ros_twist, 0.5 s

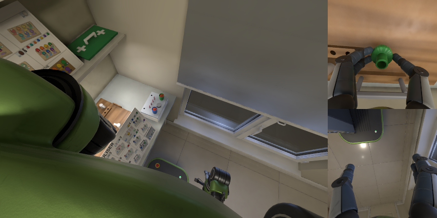R 151 -219 70, 11 0 -99, 99 0 11, 126, tips 0 -75 146, 12 74 147, -12 74 147. L 176 671 60, -2 -2 -100, -100 2 2, 42, tips 0 30 145, 12 -29 147, -12 -30 147. Base. Head 25 62. Camera 88 29 991, 43 20 -88, 42 -91 0

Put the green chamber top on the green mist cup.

right_twist: {linear: {x: 0.001, y: 0.000, z: 0.000}, angular: {x: 0.00, y: 0.00, z: 0.00}}
right_gripper: {position: 0.126}
right_thumb: {thumb_x: 0.000, thumb_y: 0.000, thumb_z: 0.000}
right_index: {index_x: 0.000, index_y: 0.000, index_z: 0.000}
right_middle: {middle_x: 0.000, middle_y: 0.000, middle_z: 0.000}
left_twist: {linear: {x: 0.242, y: -0.133, z: 0.061}, angular: {x: -0.09, y: 0.04, z: -0.24}}
left_gripper: {position: 0.028}
left_thumb: {thumb_x: 0.000, thumb_y: 0.000, thumb_z: 0.000}
left_index: {index_x: 0.000, index_y: 0.000, index_z: 0.000}
left_middle: {middle_x: 0.000, middle_y: 0.000, middle_z: 0.000}
cmd_vel: {linear: {x: 0.000, y: 0.000}, angular: {z: 0.000}}
head: {pan: 0.00, tilt: 0.00}
